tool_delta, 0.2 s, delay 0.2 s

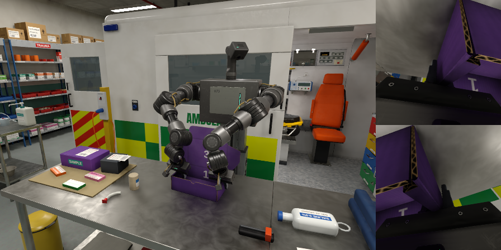R -34 562 1053, 15 85 50, -88 -11 46, 17. L 173 560 947, 24 85 46, -89 0 46, 9. Base. Camera 586, 0 26 97, 100 1 0

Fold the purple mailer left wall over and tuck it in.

R504501510499498500499 L501499502500499500499 B500500500
